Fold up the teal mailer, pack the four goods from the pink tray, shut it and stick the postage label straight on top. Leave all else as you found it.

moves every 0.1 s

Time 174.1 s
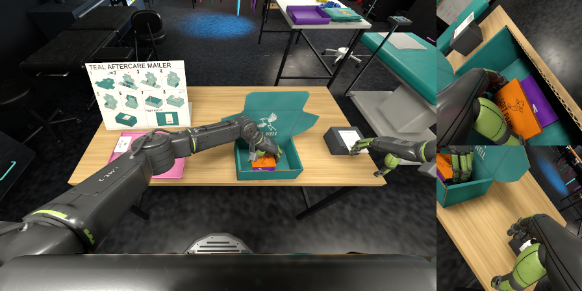C555 R627620319500600500458500591076t515501624i521592625m504592626r488593622l473593608e635537232 L550650339499600500400499498096t515514622i521399624m504398625r488398622l473406607e462584306 E500554

Lt501507496i500488496r500491498l499484491
Lt500503498i500494497r500494498l499488493
Lt500499500i500501499l500496497
Lt500498501l500499499
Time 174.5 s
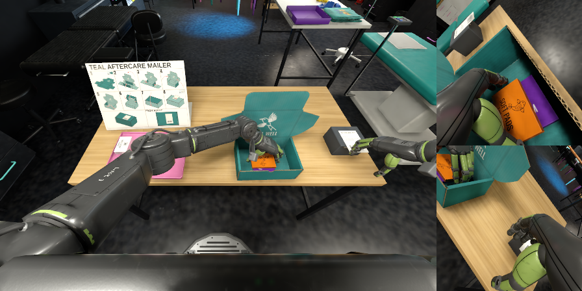C555 R627620319500600500458500591076t515501624i521592625m504592626r488593622l473593608e635537232 L550649339499600500400499498096t515518620i521392623m504390623r488389619l472392600e462584306 E500554

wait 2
Ll499498498
hold
L499499499
Ll500498498
hold
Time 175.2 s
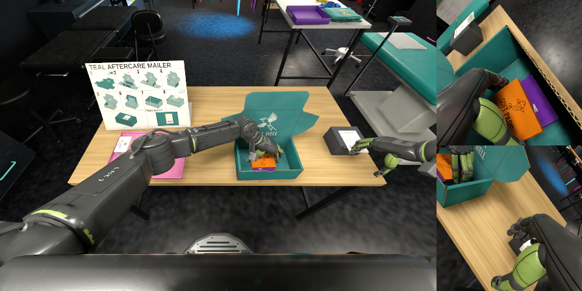C555 R627620319500600500458500591076t515501624i521592625m504592626r488593622l473593608e635537232 L550650339499600500400499497096t515517621i521394624m504390623r488389619l473396602e462584306 E500554

hold
Ll499498499
L499497499
L499487498l499497498
L498474497l499497498e494486508
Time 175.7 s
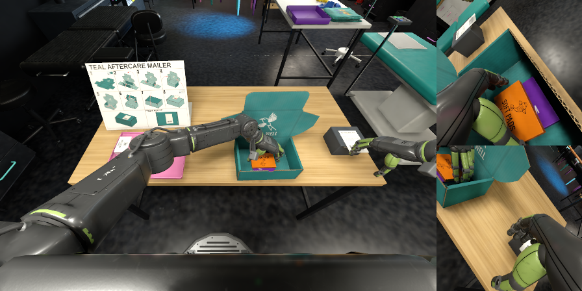C555 R627620319500600500458500591076t515501624i521592625m504592626r488593622l473593608e635537232 L550646339500600500400500498096t515517621i521394624m504390623r488389619l472394601e461583306 E500554

L498460495l499497498e489479511
L495451493t500496502i500502501m500505502r500504502l500502501e486476512
L482453493500499500500t500495503l500503502e474478511
L467464493500497500500r500504502e462482509
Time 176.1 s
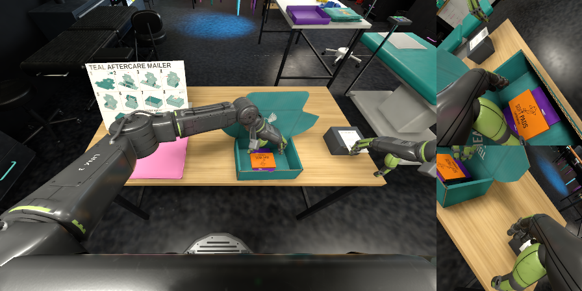C555 R627620319500600500458500591076t515501624i521592625m504592626r488593622l473593608e635537232 L547629337500600501400500497096t515514622i521395625m504393625r488392621l473397603e453574312 E500554

L453480494499495500500t500496501i500502501m500501500e452491503
L446493495499494500500t500498501i501500500e448497497
L444499496499494500500i500499500e448500492
L444501496499495500500e449500488
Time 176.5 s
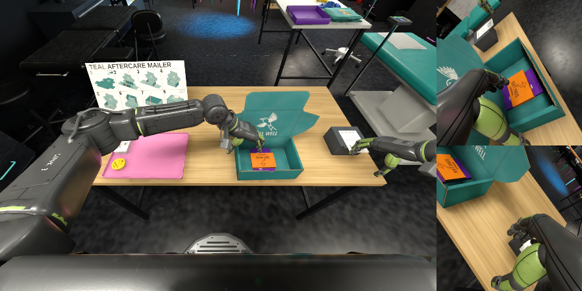C555 R627620319500600500458500591076t515501624i521592625m504592626r488593622l473593608e635537232 L523624335500600501401500488096t515511623i521395625m504395625r488394622l472396603e431571311 E500554

L444500495499495500500e450498484
L444500495499494500500
L444500496500494500500
L444500496500494500500
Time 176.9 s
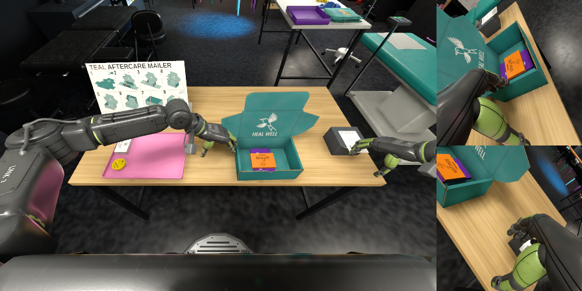C555 R627620319500600500458500591076t515501624i521592625m504592626r488593622l473593608e635537232 L499624334501600501402501479096t515511623i521397625m504394625r488394622l472396603e408571302 E500554

L445499496499494500500
L445500497499494501500
L445501501500491501500e464489470
L445502505500487500500
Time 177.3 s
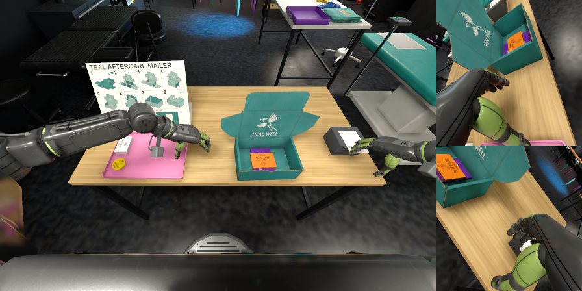C555 R628620319500600500458500591076t515501624i521592625m504592626r488593622l473593608e636537232 L479625333500600500405500470096t515511623i521397625m504394625r488394622l472396603e391568289 E500554

L449503510500484500500
L453505513499482500500
L456505515500481500500
L457505515500481500500
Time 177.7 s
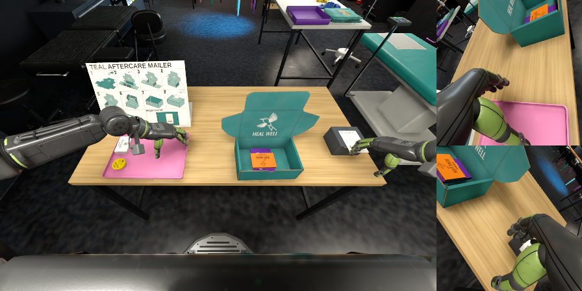C555 R628620319500600500458500591076t515501624i521592625m504592626r488593622l473593608e636537232 L456627340500600500418500443096t515511623i521397625m504394625r488394622l472396603e382565278 E500554

L457505515500481500500
L457504515500481500500
L456504515500481500500
L456504516500481500500
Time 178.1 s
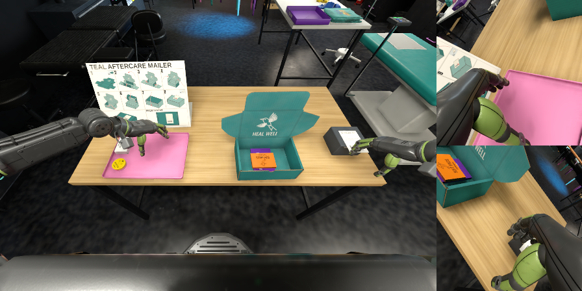C555 R628620319500600500458500591076t515501624i521592625m504592626r488593622l473593608e636537232 L437629347501600500437500422096t515511623i521397625m504394625r488394622l472396603e377564271 E500554

L456505516500481501500e495494492
L457505516500481501500
L456504516500481500500
L457505515500482500500
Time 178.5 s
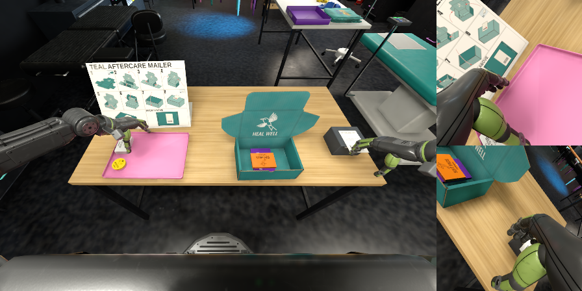C555 R628620319500600500458500591076t515501624i521592625m504592626r488593622l473593608e636537232 L421631353500600499459499409096t515511623i521397625m504394625r488394622l472396603e376562267 E500554

L456505516501481500500
L456504516501481500500
L456504515500481501500
L459504514500482501500
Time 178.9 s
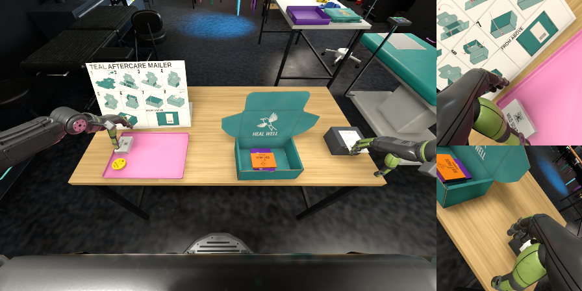C555 R628620319500600500458500591076t515501624i521592625m504592626r488593622l473593608e636537232 L400634361500600499489499401096t515511623i521397625m504394625r488394622l472396603e376563267 E500554

L475502509500489500500
L491500503
hold
hold
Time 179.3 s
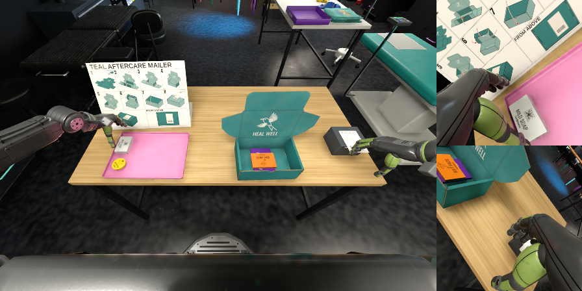C555 R628620319500600500458500591076t515501624i521592625m504592626r488593622l473593608e636537232 L395634362500600500496500400096t515511623i521397625m504394625r488394622l472396603e376563268 E500554

hold
hold
L501520496500497500500m500501500r500501500
L502538493500495500500
L502537493500496500500
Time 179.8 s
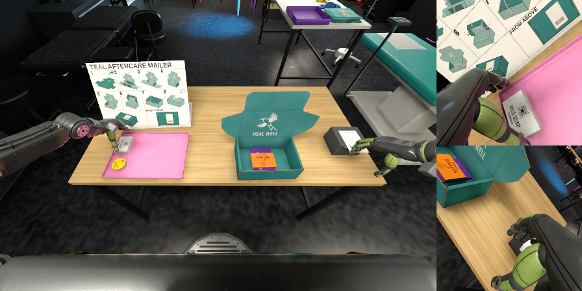C555 R628620319500600500458500591076t515501624i521592625m504592626r488593622l473593608e636537232 L396642361500600499499499400096t515511623i521397625m504395625r488395622l472396603e377566269 E500554

L500523497e504507504
L500516499e504504506
L500513499
L500508499
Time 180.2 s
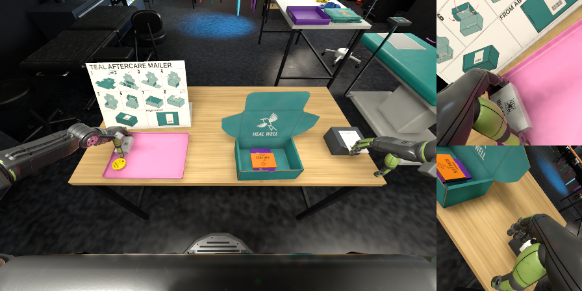C555 R628620319500600500458500591076t515501624i521592625m504592626r488593622l473593608e636537232 L396650361500600500501500400096t515511623i521397625m504395625r488395622l472396603e379569270 E500554

L499503498
hold
Lt500491501i500504501m500507501r500506500l500504502
Lt500486501i500511501m500513501r500512500l500509505
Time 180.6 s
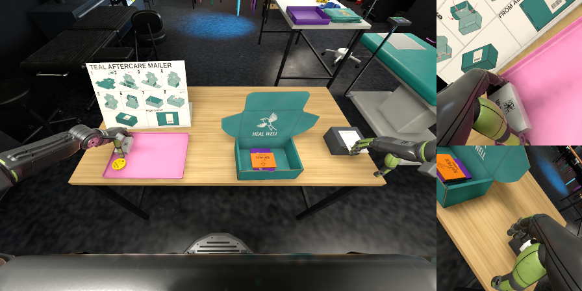C554 R628620319500600500458500591076t515501624i521592625m504592626r488593622l473593608e636537232 L396652361500600500501500400096t515510624i521397625m504395625r488395622l472396603e379570271 E500554

Lt500491501i501500500m500513501r500512500l500506503
L500501498t500493502i500499500m500501501r500501500l500501501
Lt500475502i500510502m500501501r500497500
Lt502456497i499521503m500508500r500498500
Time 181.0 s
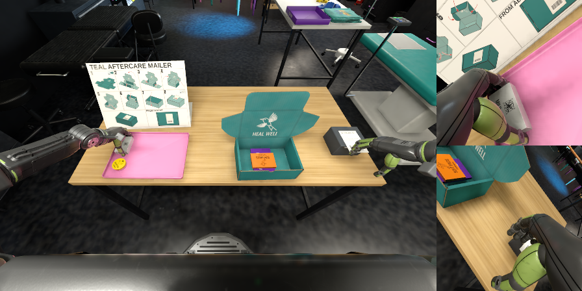C554 R628620319500600500458500591076t515501624i521592625m504592626r488593622l473593608e636537232 L396651361500600501501501400085t515501625i521399626m504403625r488403622l472402606e379570270 E500554

Lt502453495i499524503m500511500r500508501
L499502499t503454493i499525503m500514500l500501500
Li499525502r500509501
hold
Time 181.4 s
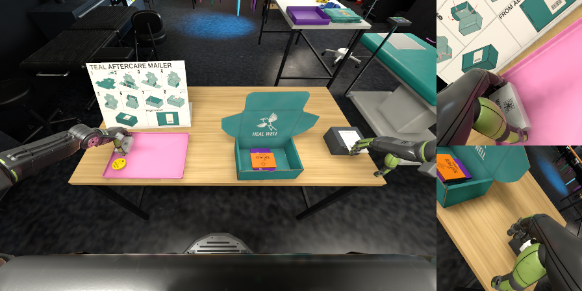C554 R628620319500600500458500591076t515501624i521592625m504592626r488593622l473593608e636537232 L396651361500600500501500400080t515498626i521402626m504404626r487403622l473406607e379570271 E500554

hold
L499501498
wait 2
L499491498
L500479498
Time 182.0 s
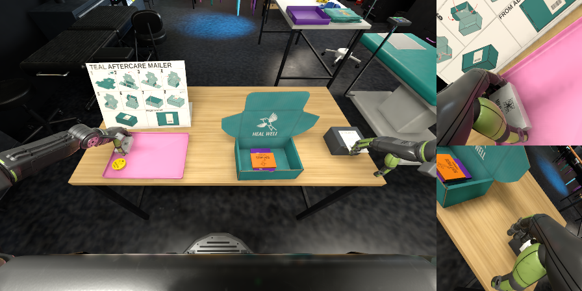C555 R628620319500600500458500591076t515501624i521592625m504592626r488593622l473593608e636537232 L396650360500600500501500400080t516498626i520403626m504404626r487404622l473407608e379569270 E500554

L503462498500502500500
L510454495500505500500
L523465491500510500500
L535482487500516500500t501454492i500522502
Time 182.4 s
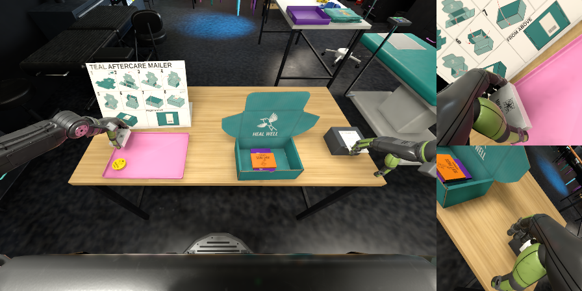C555 R628620319500600500458500591076t515501624i521592625m504592626r488593622l473593608e636537232 L401635359500600500493500400080t516498626i520403626m504404626r487404622l473407608e376563266 E500554

L540491485500519500500
L540493485500519500500
L540493485500519500500
L540493484500519499500
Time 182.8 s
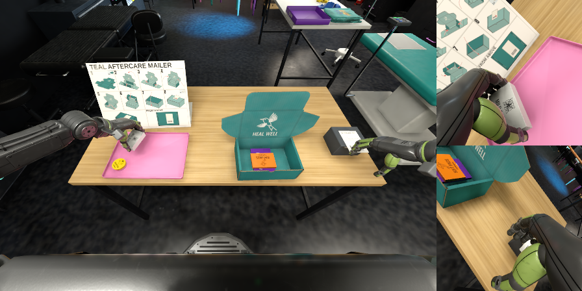C555 R628620319500600500458500591076t515501624i521592625m504592626r488593622l473593608e636537232 L416633353499600500469500405079t516498625i520403626m504404626r487404622l473407608e375563266 E500554

L540493484500519499500t500454493e502498506
L541493485500519500500
L540493485500519500500
L540494484500518500500
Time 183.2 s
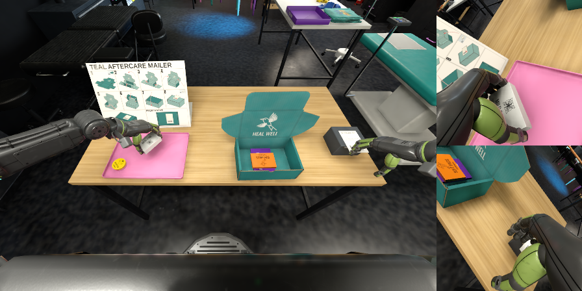C555 R628620319500600500458500591076t515501624i521592625m504592626r488593622l473593608e636537232 L436630346500600500440500420080t516498625i520403626m504404626r487404622l473407608e377563270 E500554

L540493485500518500500
L540493485499519500500
L540493485500519499500
L540493484500519499500e512503519
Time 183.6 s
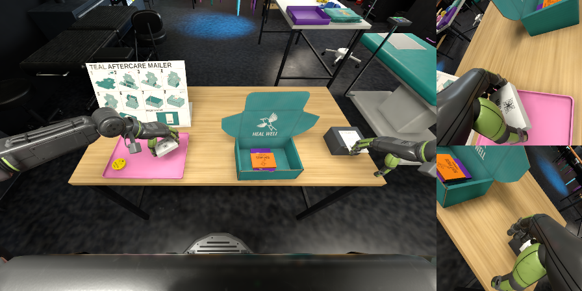C555 R628620319500600500458500591076t515501624i521592625m504592626r488593622l473593608e636537232 L454627340500600500420500440080t516498625i520403626m504404626r487404622l473407608e380565276 E500554

L539493485500518500500e513503520
L540494485500518500500e516502523
L545494487500518500500
L549495489500516500500
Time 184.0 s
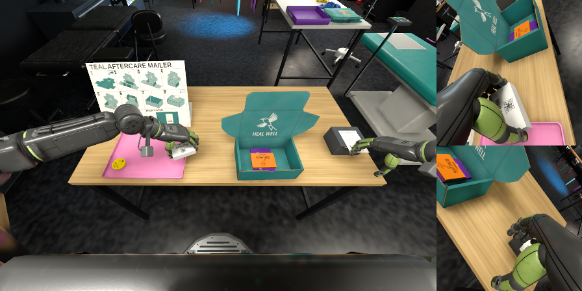C555 R628620319500600500458500591076t515501624i521592625m504592626r488593622l473593608e636537232 L472625334500600500407500464080t516498625i520403626m504404626r487404622l473407608e388566286 E500554

L552496494500512499500
L553497498500508499500t499454493i501522502
L552499501500506500500
L553499501500506500500
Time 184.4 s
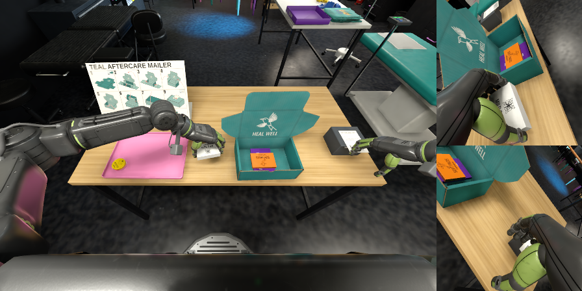C555 R628620319500600500458500591076t515501624i521592625m504592626r488593622l473593608e635537232 L495624333500600499403500478080t514498625i521403626m504404626r487403622l473407608e403570299 E500554

L553499501501505500500e545502526
L553499501501505500500
L553499502501505499500
L553499502501505499500
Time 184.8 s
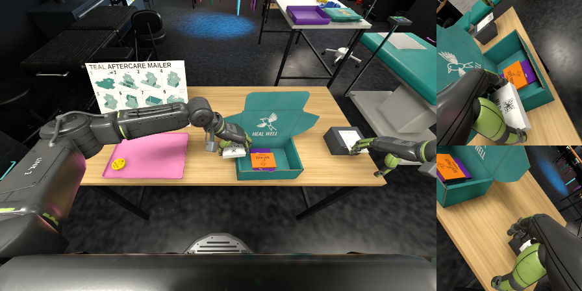C555 R627620319500600500458500591076t515501624i521592625m504592626r488593622l473593608e635537232 L519625334500600500401500486080t514498625i521403626m504404626r487403622l473406608e423571309 E500554

L553499501501506499500
L552498501500506500500t502454493
L552498501500505500500e556497505
L549498502501505499500e553496501
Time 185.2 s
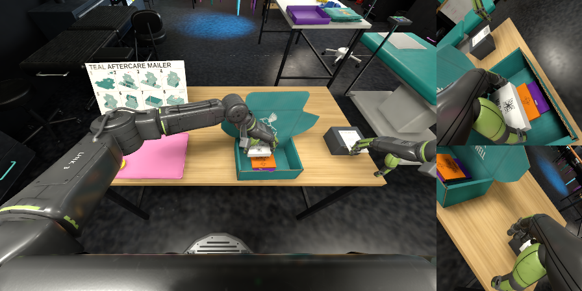C555 R627620319500600500458500591076t515501624i521592625m504592626r488593622l473593608e635537232 L542625335499600499400499494080t514498625i521403626m504404626r487403622l473406607e447572313 E500554

L530499501
L509499499
hold
hold
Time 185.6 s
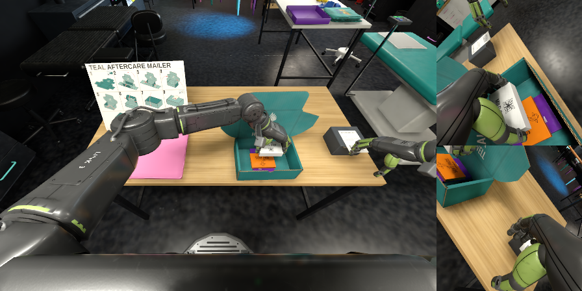C555 R627620319500600500458500591076t515501624i521592625m504592626r488593622l473593608e634537232 L550625336500600500400500497080t514498625i521403626m504404626r487403622l473406607e454572312 E500554

Lt503454493i499522502
L500499499
L500509501500499500500
L498528505500497500500
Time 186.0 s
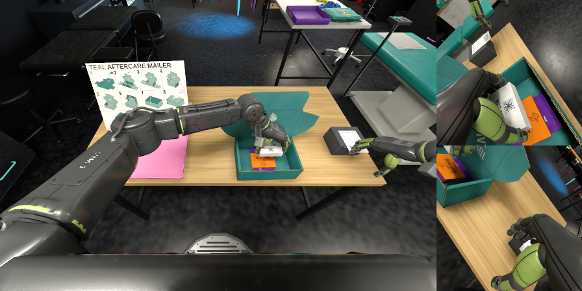C555 R627620319500600500458500591076t515501624i521592625m504592626r488593622l473593608e635537232 L550627336500600500400500496080t515498625i521403626m504404626r487403622l473406607e455572312 E500554

L497540505500497500500
L498538502501498500500
L499529500
L499520499
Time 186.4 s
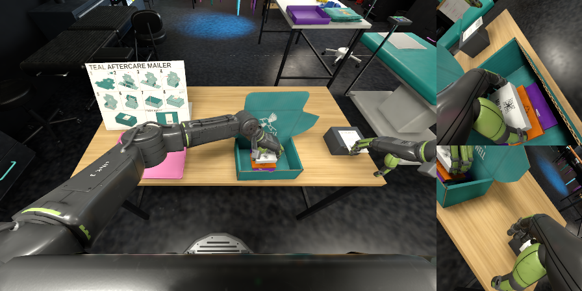C555 R627620319500600500458500591076t515501624i521592625m504592626r488593622l473593608e635537232 L549643338500600500400500493080t515498625i521403626m504404626r487403622l473405607e458581308 E500554

L499512499t501476500i500511502m500506500r500504500l500499500
L499505499t499500500i500501500m500501500r500500501l500501500
Lt500502500i500498500m500498500r500498500l500498499
Lt500503500i500497499m500495500r500495500l500496498
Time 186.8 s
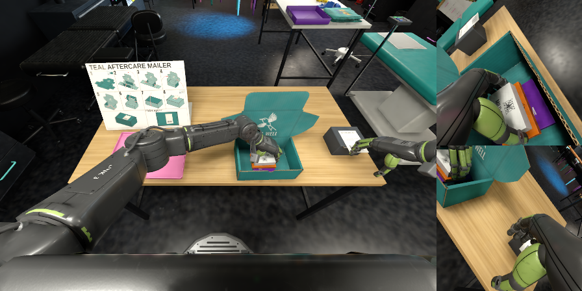C555 R627620319500600500458500591076t515501624i521592625m504592626r488593622l473593608e635537232 L549646338500600500400500493085t515501625i521401626m504403626r487403622l473405607e458583307 E500554

hold
hold
Li500499500
L498499499t500498501i500498499
Lt500497501
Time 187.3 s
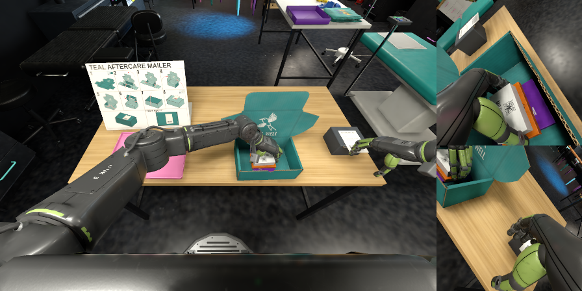C555 R627620319500600500458500591076t515501624i521592625m504592626r488593622l473593608e635537232 L549646338500600500400500493091t515505625i521399626m504399626r487399622l473402605e458583307 E500554

Li500498499
hold
Lt501496501
Lt501495501
Lt501494501
Lt501493501
L499494498i500498499
L499483498t500493501
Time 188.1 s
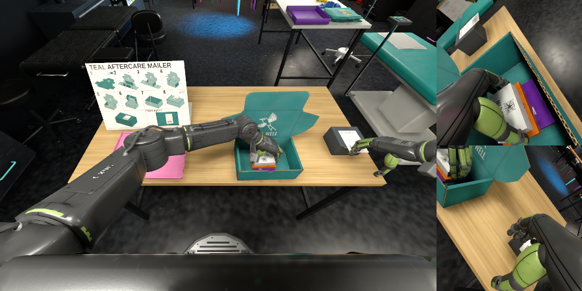C555 R627620319500600500458500591076t515501624i521592625m504592626r488593622l473593608e635537232 L549645337500600500400500493087t516501626i521399626m504399626r487399622l473402605e458582308 E500554

L499469497e495483509
L498456494t500495501e492477511
L489455492499499500500t500506499i501506499m500510500r500510499l500501501e483477510
L473463493499498500500t499509498i501507499e469481508
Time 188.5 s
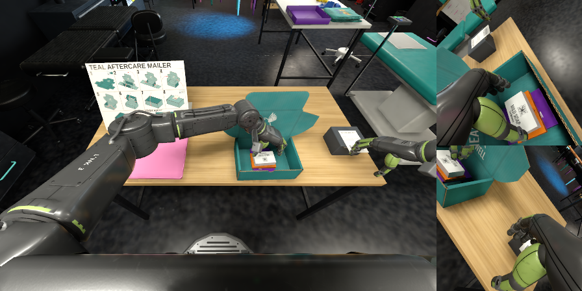C555 R627620319500600500458500591076t515501624i521592625m504592626r488593622l473593608e635537232 L546628336500600500400500492080t515500626i521405627m504405626r487405622l473402606e452574312 E500554

L458478494500497500500i500508499m500504499r500504500l500502501
L451490496500496500500t500504499i500502499m500503499r500503500l500503501
L448497497499495500500t500492501i500503500l500505502
L447500497499495500500t501471501i500512501m500508500
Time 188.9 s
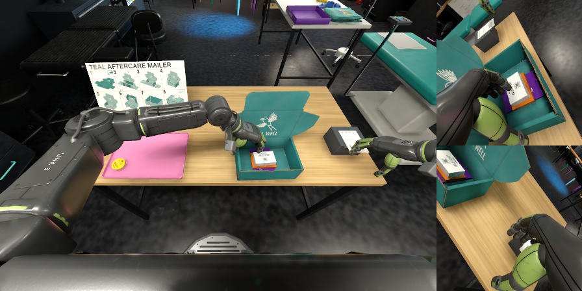C555 R627620319500600500458500591076t515501624i521592625m504592626r488593622l473593608e635537232 L525624334500600500401500485075t515500625i521411625m504410625r487409621l473406607e432571311 E500554

L447500497499496500500t500497499i500501500m500501500
L447500497500496500500t500504498i500497499e454495484
L447500497500496500500t500509498i500494499
L447500497499496500500
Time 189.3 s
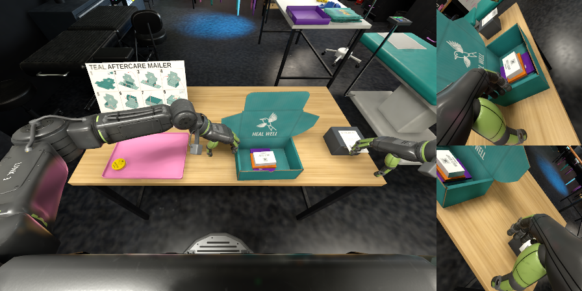C555 R627620319500600500458500591076t515501624i521592625m504592626r488593622l473593608e635537232 L503624333501600501402501479071t515497624i521411625m504410625r487410621l473408608e411570304 E500554

L447500497499495501500
L447499498500495501500
L447500498500494500500
L448501498500492500500e466492469
